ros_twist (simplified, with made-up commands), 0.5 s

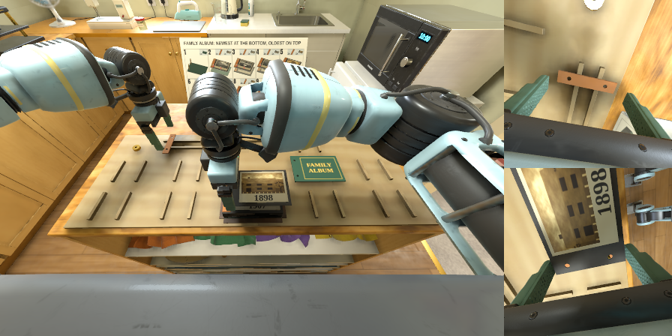R 400 49 92, -1 -3 -100, -100 -1 1, 99. L 619 294 62, 0 0 -100, 100 2 0, 107. Base. Head 0 52. Camera 184 1 435, 62 0 -79, 0 -100 0

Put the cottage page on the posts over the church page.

right_twist: {linear: {x: 0.001, y: 0.021, z: 0.000}, angular: {x: 0.00, y: 0.00, z: 0.00}}
right_gripper: {position: 0.094}
left_twist: {linear: {x: 0.000, y: 0.000, z: 0.000}, angular: {x: 0.00, y: 0.00, z: 0.00}}
left_gripper: {position: 0.107}
cmd_vel: {linear: {x: 0.000, y: 0.000}, angular: {z: 0.000}}
head: {pan: 0.00, tilt: 0.00}
